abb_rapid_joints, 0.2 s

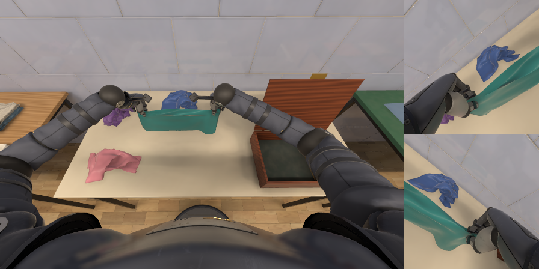R joints 54 23 -65 97 26 -83 61, 584 -55 188, -1 0 -100, 100 2 -1, 0, tips 14 38 123, 22 48 125, 3 49 124, -13 47 122, -28 49 109. L joints 45 53 -53 103 40 -67 46, 578 276 188, 0 -1 -100, -100 -1 0, 0, tips 15 -37 125, 22 -52 126, 2 -51 125, -13 -48 122, -27 -49 109. Torso joints 809. Base. Head 0 57. Camera 120 0 707, 54 0 -84, 0 -100 0
T_ROB_R: MoveAbsJ [54.2,23.1,-65.1,96.6,26.0,-83.0,61.0], vmax, fine, tool0;
T_ROB_R: g_MoveTo 0.0;
T_ROB_R: Set_thumb [13.8,38.0,123.5];
T_ROB_R: Set_index [21.6,47.8,124.8];
T_ROB_R: Set_middle [3.3,48.8,124.1];
T_ROB_R: Set_ring [-12.6,47.1,121.9];
T_ROB_R: Set_little [-27.7,48.9,109.5];
T_ROB_L: MoveAbsJ [44.8,53.1,-52.7,103.5,39.7,-67.1,45.9], vmax, fine, tool0;
T_ROB_L: g_MoveTo 0.0;
T_ROB_L: Set_thumb [15.2,-36.7,124.8];
T_ROB_L: Set_index [21.6,-51.8,126.1];
T_ROB_L: Set_middle [2.2,-50.5,125.4];
T_ROB_L: Set_ring [-12.9,-47.8,122.1];
T_ROB_L: Set_little [-27.3,-48.7,108.8];
Set_torso [809.1];
Set_base [0.0,0.0,0.0];
Set_head [0.0,57.2];

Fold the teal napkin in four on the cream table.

T_ROB_R: MoveAbsJ [54.0,23.3,-65.2,96.6,25.8,-82.9,61.0], vmax, fine, tool0;
T_ROB_R: Set_thumb [19.4,70.7,106.6];
T_ROB_R: Set_index [18.2,28.8,114.5];
T_ROB_R: Set_middle [4.5,41.2,120.1];
T_ROB_R: Set_ring [-12.6,47.8,121.9];
T_ROB_R: Set_little [-27.6,49.4,109.5];
T_ROB_L: MoveAbsJ [44.7,53.2,-52.7,103.5,39.6,-67.0,45.9], vmax, fine, tool0;
T_ROB_L: Set_thumb [19.9,-73.7,105.9];
T_ROB_L: Set_index [19.2,-30.7,116.7];
T_ROB_L: Set_middle [4.7,-41.0,120.2];
T_ROB_L: Set_ring [-12.8,-47.5,121.9];
T_ROB_L: Set_little [-27.9,-49.5,109.7];
